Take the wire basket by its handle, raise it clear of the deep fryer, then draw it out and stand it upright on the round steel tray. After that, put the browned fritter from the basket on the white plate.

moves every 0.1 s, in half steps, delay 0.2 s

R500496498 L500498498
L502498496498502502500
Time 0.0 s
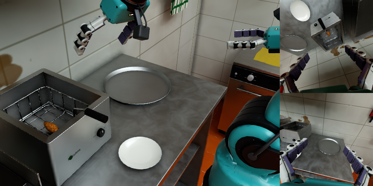C535 R577595464413525542545508589116e639501386 L477571397456584533428489431116e590507313

L502500496492506504496
L504500492484514507500
L505502490473522508492
R502498498 L505504488463530512500
L505506486455536515496
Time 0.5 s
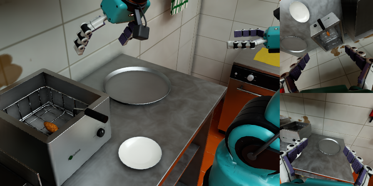C535 R577595464413525542545508589116e639501385 L477571397456584531427486433115e589507312

L505504484449542519500
L507504484445546519496
L507500482441546519500
L507498482441546519495
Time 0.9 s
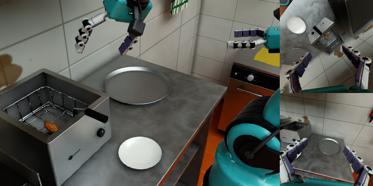C535 R577595464413525542545508589116e639501386 L477572396454586521418467453104e586506311

L507494482439546518500
L507494482439546516496
L507492482439546516500
L507490484439546516496
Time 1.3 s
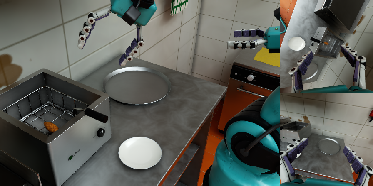C535 R577595464413525542545508589116e639501386 L478573393448585505415449488095e581504310

L507488484439546516500
L507486484437546514496
L507484486437544514500
L507484486437544514496
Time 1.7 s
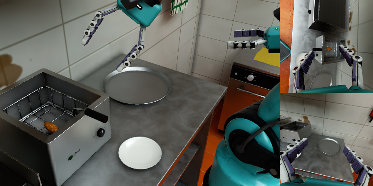C535 R577595464413525542545508589116e639501386 L479572391440580492422444527087e576504308

L509484488437544514500
L509482488437544514495
L509482488437542514500
L509480488437542514496
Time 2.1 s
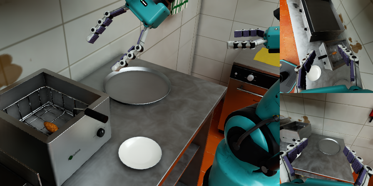C535 R577595464413525542545508589116e639501386 L480570389431570482437454563079e571503308

L509480490437542516500
L508480492435542516496
L510480493435540516500
L510480495435540516496
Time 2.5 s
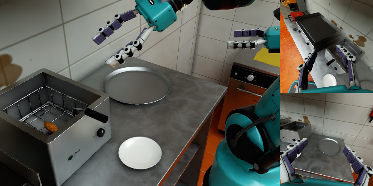C535 R577595464413525542545508589116e639501386 L482567388421557477458476588070e568503306

L510482497435538516500
L510482497435538516500
L512480497433538516500
L512480499433538516500
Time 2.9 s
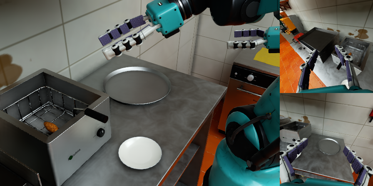C535 R577595464413525542545508589116e639501386 L483565387411541479480507598061e565503305

L514482499433538516500
L514482501433536518500
L516484501433536518500
L516484503433536520500
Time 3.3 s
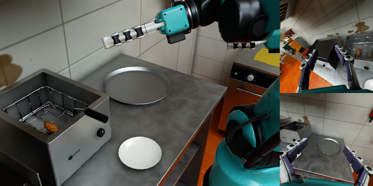C535 R577595464413525542545508589116e639501386 L485562387405527486498541591061e563504302

L516484505433536520500
L518484505433534520500
L518486505433534520500
L520486507433534522500
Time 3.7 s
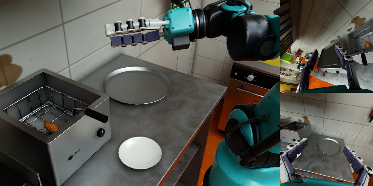C535 R577595464413525542545508589116e639501386 L487560388401514498508571570061e561507296

L520488507435532522500
L518490509437530522500
L518492507443528521500
L516494507451524517500
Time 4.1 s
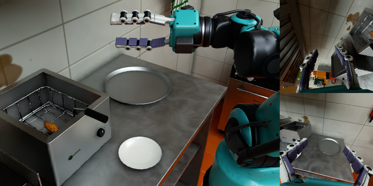C535 R577595464413525542545508589116e639501386 L490558390401505513509592537061e560513286

L514494505461520514500
L510494503471514510500
L506496502482510507500
L504496500
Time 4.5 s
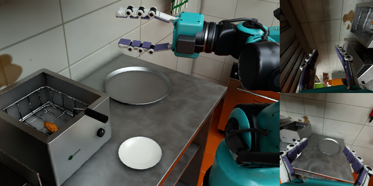C535 R577595464413525542545508589116e639501386 L492557391403501524504599511061e560522276

hold
L502496498498500502500
hold
hold
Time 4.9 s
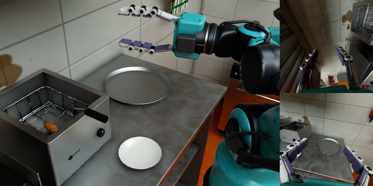C535 R577595464413525542545508589116e639501386 L493557392404500529500600500061e560525272

hold
R500500496 L500500496
R500506496e500510502 L500506496e500510500
R500516498e500520500 L500516496e500520500
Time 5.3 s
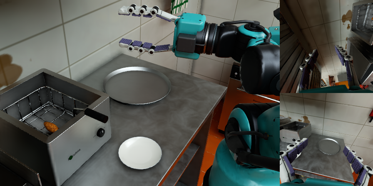C535 R577595464413525542545508589116e639501386 L493557392404500529500600499061e560525273

R500528498e500532500 L502528498e500532500
R502538498e500544500 L502540498e500544500
R502550498e500554502 L502552498e500550502
R502560498e499562510 L500562498e500552506
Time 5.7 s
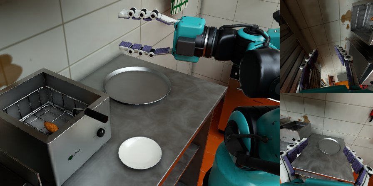C535 R577597464413525542545508589116e639503386 L493559392404500529500600499061e560527273

R500570498e497568520 L500570498e499548512
R500568498e497566514 L500566498e500552508
R500562498e499562510 L502562498e500556504
R502556498e500560502 L502556496e500560498
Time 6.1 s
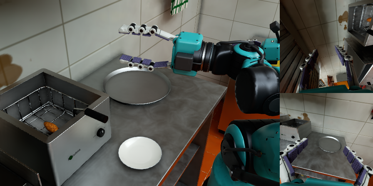C535 R577606464413525542545508589116e639512387 L493569392404500529500600500061e560535274

R502556496e500558502 L502556496e500558500
R502556496e500560504 L500558496e500556502
R500558498e500560504 L500558498e502556504
R500556500e500560500 L500556498e502558500
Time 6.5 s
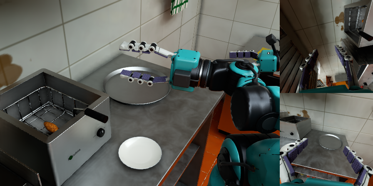C535 R577616464413525542545508589116e639522388 L493579392404500529500600500061e560544274

R500554498e500558498 L502554498e500560498
R500554498e500558500 L502554498e500560498
R502556496e500560502 L502558498e500558500
R502558498e500562502 L500558498e500558502
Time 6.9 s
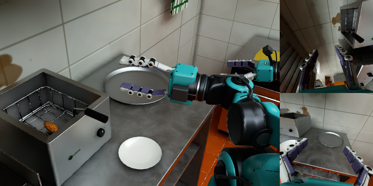C535 R577626464413525542545508589116e639531388 L493588392404500529500600500061e560553274

R502560498e500562504 L500560498e500560502
R500558498e500562502 L500558496e500562500
R500558498e500560502 L502558496e500560498
R500556498e500558502 L502556496e500558500
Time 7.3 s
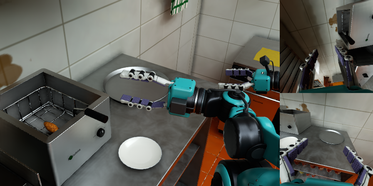C535 R577635464413525542545508589116e639541388 L493598392404500529500600500061e560562275

R500554498e500558502 L502554498e500556500
R500554498e500558500 L500554498e500556500
R502554498e500558498 L500554498e502558500
R502552498e500556496 L500552498e502560498
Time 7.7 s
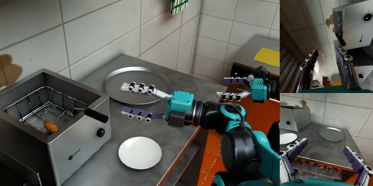C535 R577645464413525542545508589116e639550389 L493607392404500529500600500061e560571274

R502552498e500558498 L502554498e500560498
R500552498e500558496 L502554498e500562498
R500550498e500556492 L502550498e500566494
R500542498e501552486 L500542498e501568490
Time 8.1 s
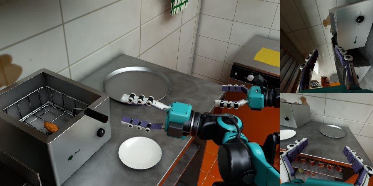C535 R577653464413525542545508589116e639559388 L493616392404500529500600500061e560580274

R500532498e501540488 L500530498e502554492
Re500526494 L500520496e502534494
R502508498 Le500512498
L502502498
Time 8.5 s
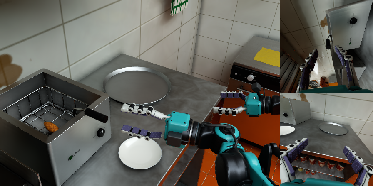C535 R577661464413525542545508589116e639567386 L493623392404500529500600499061e560591273

hold
hold
R500498498
hold
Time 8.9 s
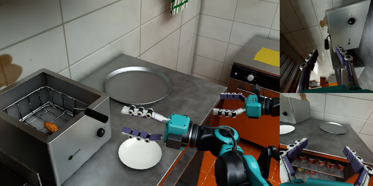C535 R577662464413525542545508589116e639569386 L493624392404500529500600500061e560593273

hold
L478498505502500500497
L453498511
L421498521
L398498528500500500490
L392498530
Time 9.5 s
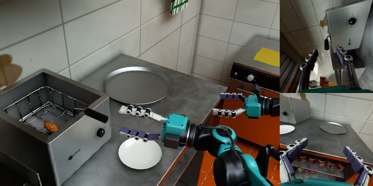C535 R577662464413525542545508589116e639569386 L490625392404500529500600500061e564590276

L398500528498500498497
L419500521
L439500514
L463498508
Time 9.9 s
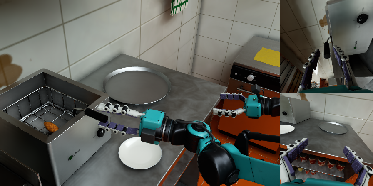C535 R577662464413525542545508589116e639569386 L475625397404499529499600500048e576576297

hold
L494498500
L498498498500500500460
L498498498500500500460
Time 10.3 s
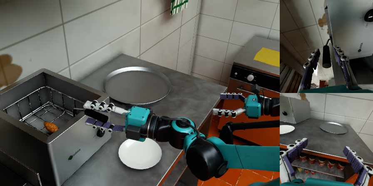C535 R577662464413525542545508589116e639569385 L467625400404500529500600500048e576571308

L500496498500500500460
L500496498500500500461
hold
L502496496502500502500
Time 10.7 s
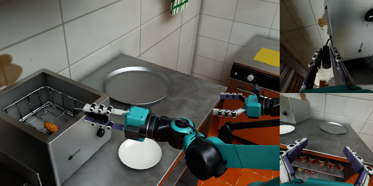C535 R577662464413525542545508589116e639569386 L466625400404500529500600499021e576571308

hold
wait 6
L502494496
L502492494
hold
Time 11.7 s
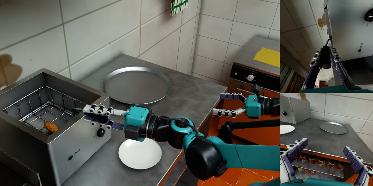C535 R577662464413525542545508589116e639569386 L466625400404501529501600499021e576571308

hold
hold
hold
L502476498
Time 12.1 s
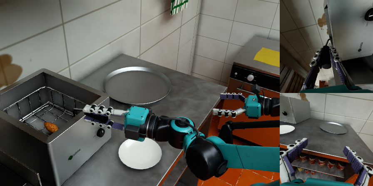C535 R577662464413525542545508589116e639569386 L467625399404501529501600499021e577572307

L502454498
L502420498
L504392498
L502366498
L502354498
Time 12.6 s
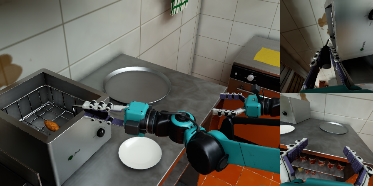C535 R577662464413525542545508589116e639569386 L467620399404503529503600498021e581575301

L502354498
L502362498
L502386498
L500412498
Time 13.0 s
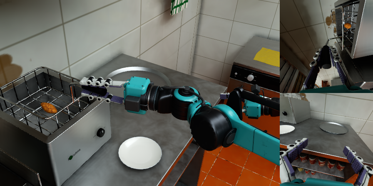C535 R577662464413525542545508589116e639569386 L467599400404503529503600499021e586582293

L500446498
hold
L502486496
hold
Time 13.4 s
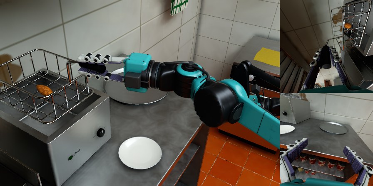C535 R577662464413525542545508589116e639569386 L467584400404503529502600499021e587583292

hold
L502496498504500506500
hold
L502496498506500508500
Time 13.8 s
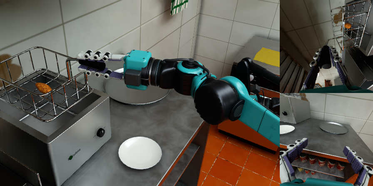C535 R577662464413525542545508589116e639569386 L467583400404502529502600499021e587583292

hold
hold
hold
L509494511504504504500
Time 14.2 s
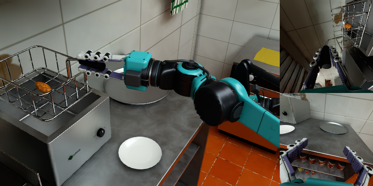C535 R577662464413525542545508589116e639569386 L467583400404501529500600499021e586583292

L518494527504508506500
L531494550504514506500
L544494569504518506500
L555494587504522504500
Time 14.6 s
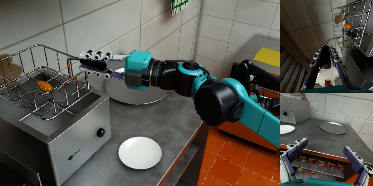C535 R577662464413525542545508589116e639569386 L468583401405500530500600500021e586583291

L562494598504526504500
L566492604504528504500
L570488606504530504500
L572486604504530504500
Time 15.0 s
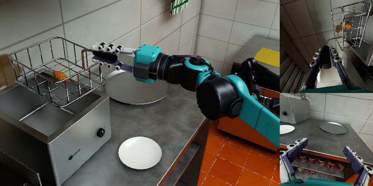C535 R577662464413525542545508589116e639569386 L474583412408500538500600500021e577581291

L572488602504530504500
L574498601504530506500
L574512599504530506500
L572536596504528504500
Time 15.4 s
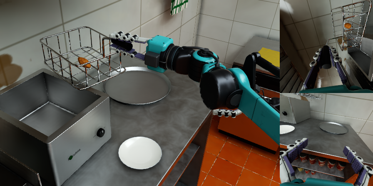C535 R577662464413525542545508589116e639569386 L486582431416500554500600500021e569577293

L571558592504528504500
L565580586504526502500
L561594582504524502500
L555604579504524502500
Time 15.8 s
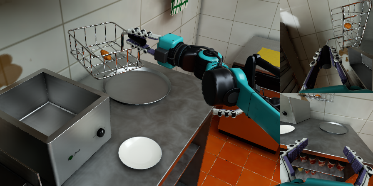C535 R577662464413525542545508589116e639569385 L497587446425500566499600500021e563573300

L552610577502522502500
L546612577504522502500
L542610573502520502500
L534600564504518500500
